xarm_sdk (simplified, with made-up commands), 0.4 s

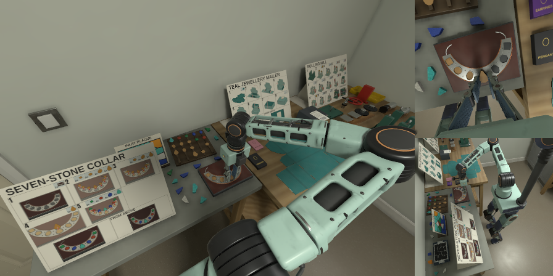R 342 -213 913, 0 -1 -100, 0 -100 1, 22. Base. Head -29 43. Camera -7 95 1557, 64 -35 -68, -48 -88 0
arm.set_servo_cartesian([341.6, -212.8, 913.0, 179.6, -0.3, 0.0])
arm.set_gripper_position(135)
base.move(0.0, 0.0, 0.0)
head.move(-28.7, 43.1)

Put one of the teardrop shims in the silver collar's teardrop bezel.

arm.set_servo_cartesian([341.6, -212.8, 911.2, 179.6, -0.3, 0.0])
arm.set_gripper_position(166)
base.move(-0.1, 0.0, 0.0)
